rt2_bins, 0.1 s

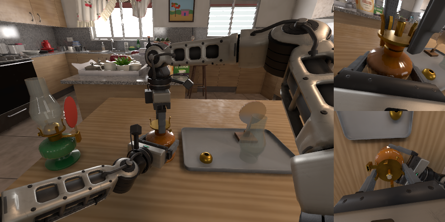R 474 -314 926, 0 0 -100, -87 49 1, 68. L 479 -321 855, 46 -87 -17, -88 -47 0, 99. Base. Head -38 25. Camera 112 -57 1177, 71 -56 -42, -62 -79 0

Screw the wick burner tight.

0 128 128 128 128 128 90 127 128 128 128 128 128 128 46 128 128 128 128 128
